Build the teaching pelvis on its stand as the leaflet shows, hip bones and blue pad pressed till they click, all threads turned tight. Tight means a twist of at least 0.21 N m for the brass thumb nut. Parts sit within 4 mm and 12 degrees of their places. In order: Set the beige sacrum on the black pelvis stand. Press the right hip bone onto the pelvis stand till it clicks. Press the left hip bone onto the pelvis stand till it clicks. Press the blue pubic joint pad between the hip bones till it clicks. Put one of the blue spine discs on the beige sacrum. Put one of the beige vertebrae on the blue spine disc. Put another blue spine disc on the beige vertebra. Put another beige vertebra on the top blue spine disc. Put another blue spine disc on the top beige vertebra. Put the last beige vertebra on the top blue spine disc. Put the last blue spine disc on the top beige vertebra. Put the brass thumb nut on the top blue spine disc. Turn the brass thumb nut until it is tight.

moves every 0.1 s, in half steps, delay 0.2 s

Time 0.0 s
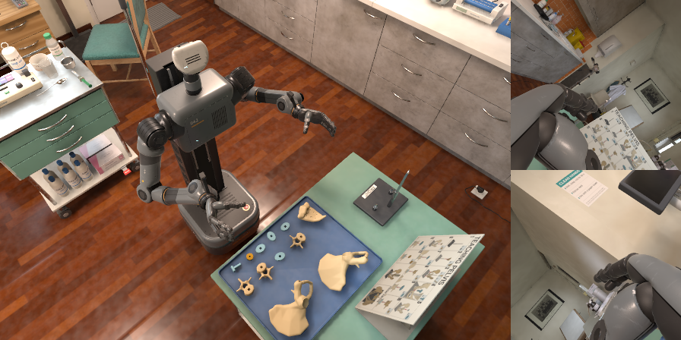C555 R475761382595483472469483406096t517487622i529606624m506607625r482607621e374826450 L556776489511495401401497489096t517513622i529394624m506393625r482393621e472817591

hold
R500494500 L500494500e500494500
R500480500e500480500 L500480500e500480500
R500464500e500464500 L500464500e500466500
R500454500e500458497 L500454500e502460499
R498452501e502456496 L500452500e502460499
R500458500e500458500 L500458500e500458500
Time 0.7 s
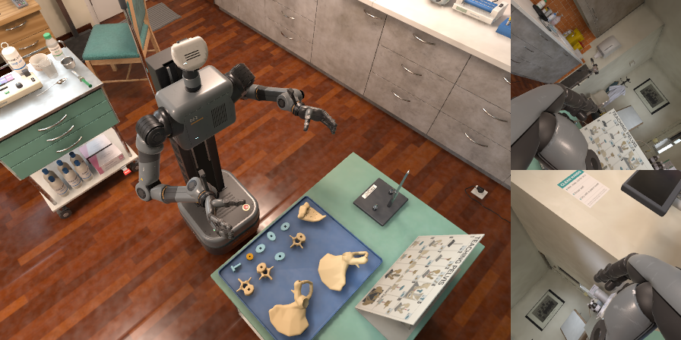C555 R475754382595483472469483406096t517487622i529606624m506607625r482607621e374820449 L556769489511495401401497489096t517513622i529394624m506393625r482393621e472811591

R500472500e498464507 L500470500e495460504
R500488500
hold
R500500500
hold
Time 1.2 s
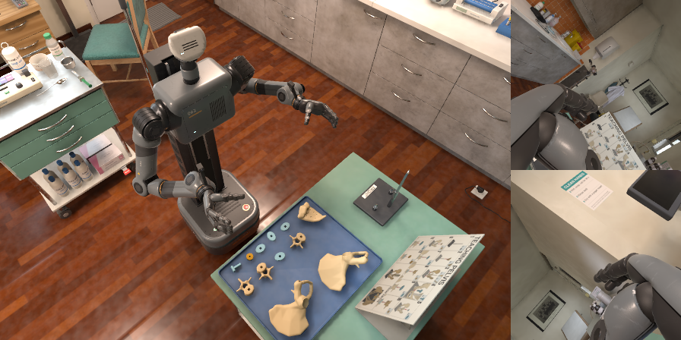C555 R475748382595483472469483406096t517487622i529606624m506607625r482607621e373813450 L556763489511495401401497489096t517513622i529394624m506393625r482393621e472803591

hold
B500500499
B503500491
B508500478
L499500496 B513500462
R499502493 B516499449
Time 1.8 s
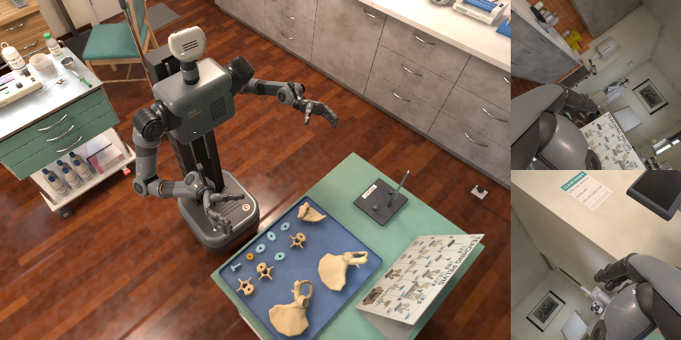C555 R474748381594483471468482407096t517487622i529606624m506607625r482607621e372813450 L556762487509495401400497491096t517513622i529394623m506393625r482393621e474803589

L499500493 B520499438
R496500498 B523498431
B524498429
B524498427
B523498431
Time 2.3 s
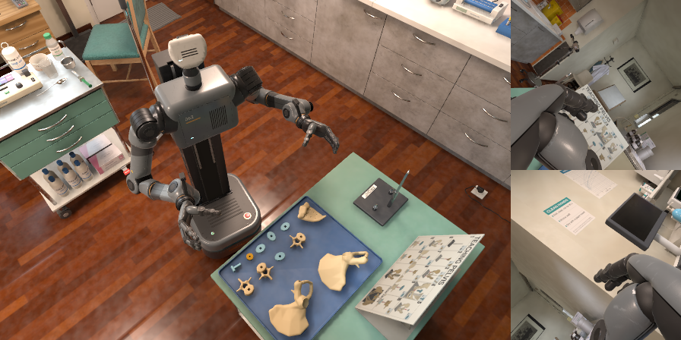C555 R447748364586483451449483416096t517487622i529606624m506607625r482607621e362813455 L551762449488495401401497513096t517513622i529394623m506393625r482393621e494804565

B522498436
B520499444
B515499456
B511499468
R502498506 L502500506 B506500481
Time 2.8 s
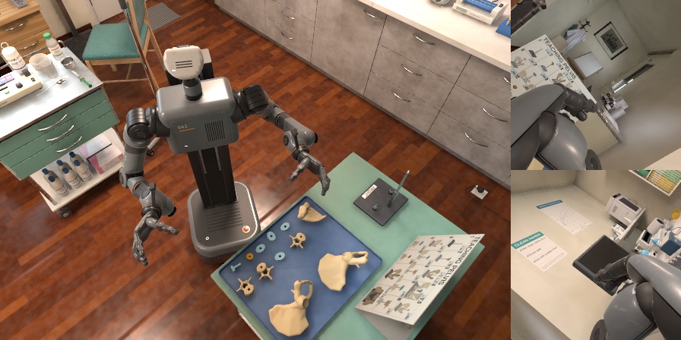C555 R414748353571483432430483431096t517487622i529606623m506607625r482607621e354813461 L535762410464495407407497536096t517513622i529394623m506393625r482393621e507804539

R503498503 L502500506
R504498502
hold
hold
hold
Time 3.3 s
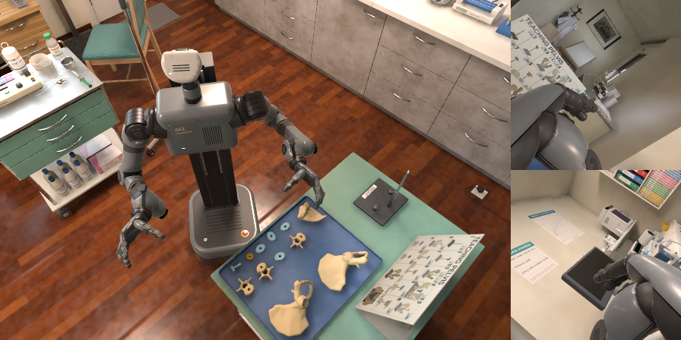C555 R408748352568483429427482434096t517487622i529606623m506607625r482607621e354813462 L531762404460495409408497540096t517513622i529394623m506393625r482393621e509803536

hold
hold
hold
hold
Lr501507501
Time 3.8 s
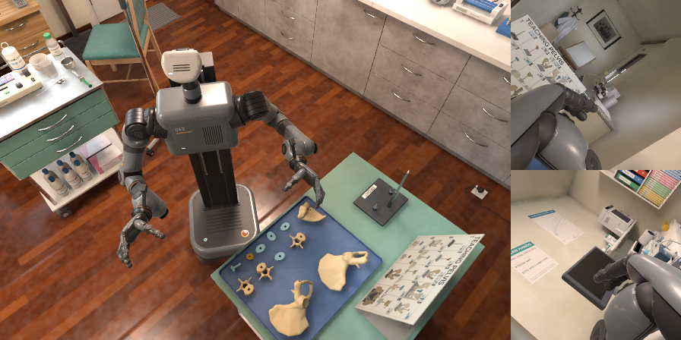C555 R408748352568483429427483434096t517487622i529606623m506607625r482607621e354813462 L531762404460495408408497540096t517513622i529394623m506393625r482393621e509803536

Lr503532498
Lr505561475
Lr504557450
Lr502532453
hold
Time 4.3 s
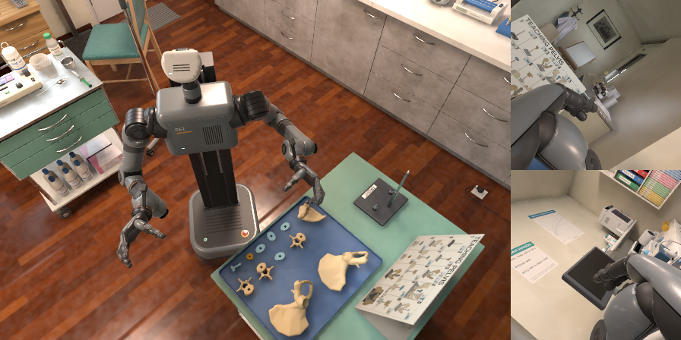C555 R408748352568483429427483434096t517487622i529606623m506607625r482607621e354813462 L531762404460495409408497540096t517513622i529394623m506393625r487453597e509803536

Lr500501492
Lr500500495
Lr500499496e505496503
Le519486510
Le527480514
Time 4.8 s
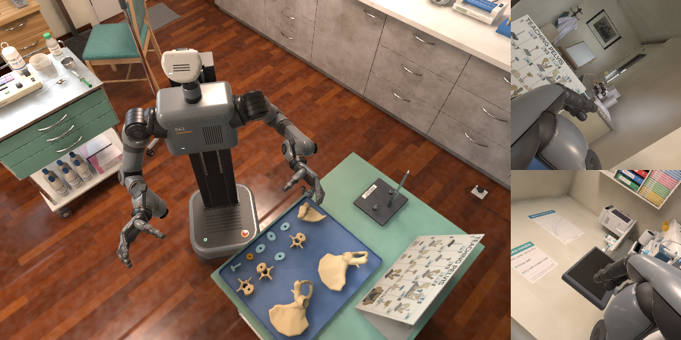C555 R408748352568483429427483434096t517487622i529606623m506607625r482607621e354813462 L531763404460495409409497540096t517513622i529394623m506393625r487460568e509803536

L501498502497500505500t500495501i500504501m500505500
L504492502492502515500t500490502i499510501m500511500
R500500500 L506488501485504526500t500487502i499511501m500512500
L504484499478506536500t500488501i499512500m500512500
R500500500 L506480501475508542500i499511500m500512500
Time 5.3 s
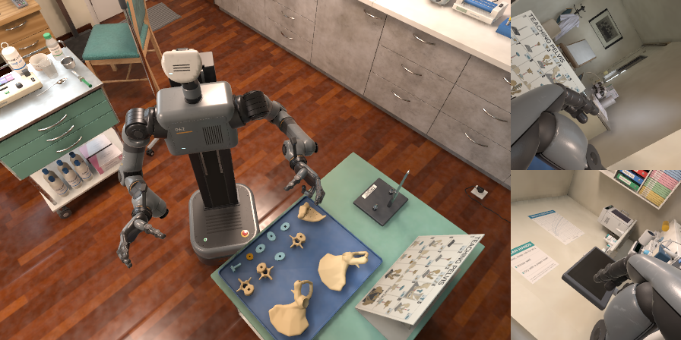C555 R408748352568483429427483434096t517487622i529606623m506607625r482607621e354813462 L532761404459485410410490542086t517505623i528404625m506403625r487460567e512801538

L506480501476508543500i499511500m500512500
L506480501476508543500t500497498i500505500m500510500
L506478501475506542500t500492499i500505500m500505500
L506478501473506543500t500499500i500501500m500501500
L504478499473506543500t500488500i499509500m500507499r500500498
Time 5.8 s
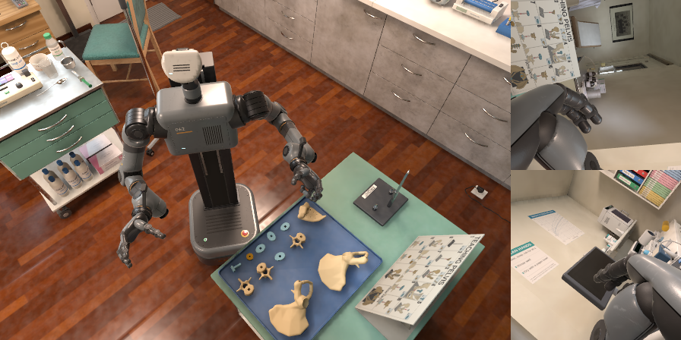C555 R408748352568483429427483434096t517487622i529606623m506607625r482607621e354813462 L534754405466450420422468554060t517494624i527416625m506419625r487460567e513802536

L503480497476508543500t500496500i500502500m500501500r500501500
L503478500476508543500t500496500i500501500r500500501
L503478500473506543500t500499500r500500501
L502478499473506543500t500499500
L504484499475508542500
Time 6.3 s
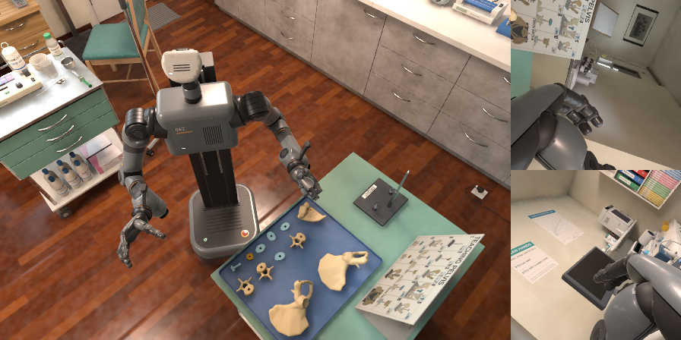C555 R408748352568483429427483434096t517487622i529606623m506607625r482607621e354813462 L535747406488423438443454568051t517487624i527420625m506420625r487460567e510807530

L508494501475508542500
L514506504475508542500
L518512509475508542500
L518516509475508542500
L516518507476506543500
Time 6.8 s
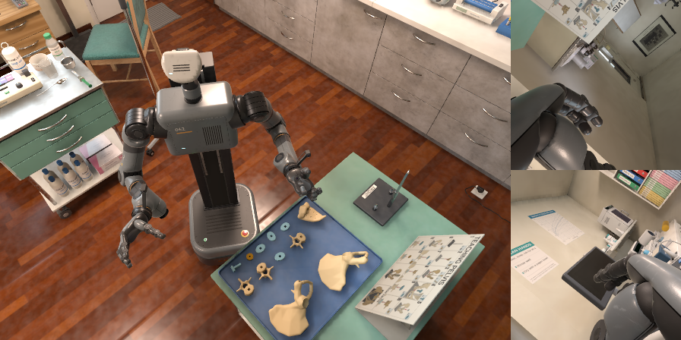C555 R408748352568483429427482434096t517487622i529606623m506607625r482607621e354813462 L539746407517411458467455583050t517486624i527420625m506420625r487460567e513807528

L515516506476506543500
L516514507473508543500
L518514509473508543500
L519516507475508542500
L519514507475506542500
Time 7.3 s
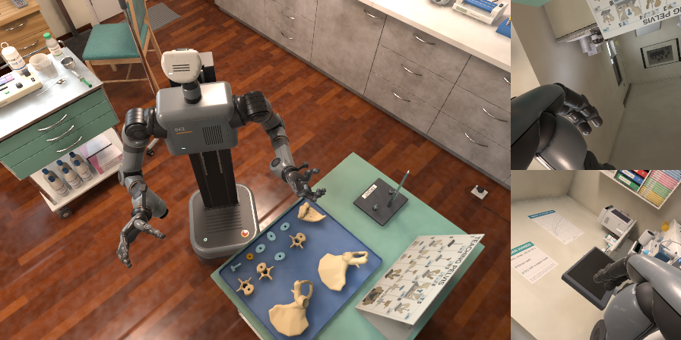C555 R408748352568483429427483434096t517487622i529606623m506607625r482607621e354813462 L545750410551417476490467594050t517486624i527420625m506420625r487460567e510809525

L518514509475506542500
L518514509475508542500
L515516508475508542500
L512522508473504543500e477510488
L506532508473502543500e491504492
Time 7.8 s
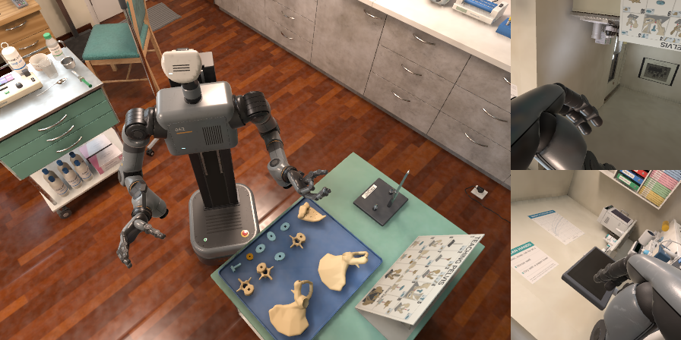C555 R408748352568483429427483434096t517487622i529606623m506607625r482607621e354813462 L551755412578439489506490599050t517486624i527420625m506420625r487460567e504812522

L502540506475500542500e489504493
L498544507474498540500e492504494
L498544507472498542500e495504494
L498544507472498542500e502502496
L498546507473498543500e500500497
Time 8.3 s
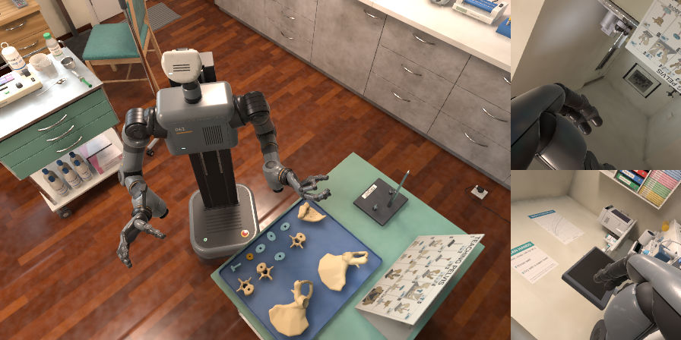C555 R408748352568483429427483434096t517487622i529606623m506607625r482607621e354813462 L552767414596473500505518598050t517486624i527420625m506420625r487460567e501814520

L498546507473498543500e503498500
L499546508472498542500e500500500
L499546508472498542500e490502501
L499546508473498543500e495500504
L499544508473496543500e494498505
